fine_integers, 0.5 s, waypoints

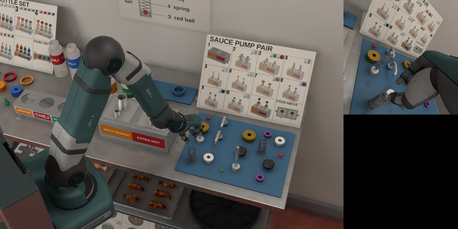R 517 25 130, 7 1 -100, 100 1 7, 11, tips 15 29 124, 15 65 125, 6 44 75. Base. Camera -166 -826 1350, 41 57 -71, 80 -61 -3
51712,2473,12974,21743,22041,820,1076,1514,2873,12448,1538,6493,12549,623,4406,7454,0,0,0

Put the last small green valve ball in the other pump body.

56864,-8332,5120,23955,19749,467,1063,1526,2860,12449,1526,6530,12550,640,4346,7389,-4,1,4
